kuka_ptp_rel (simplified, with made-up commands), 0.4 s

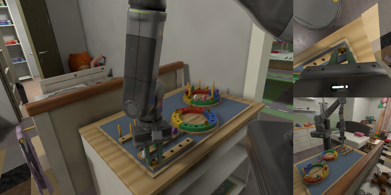R joints -87 62 106 1 12 54, 141 378 39, 0 0 -100, -53 85 0, 26. Torso joints 421. Base. Camera -276 232 439, 87 32 -39, 31 -95 -9

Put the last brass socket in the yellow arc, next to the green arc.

PTP_REL {A1 0.02, A2 0.07, A3 -0.06, A4 -0.06, A5 0.04, A6 0.03}
GRIP(4.2)
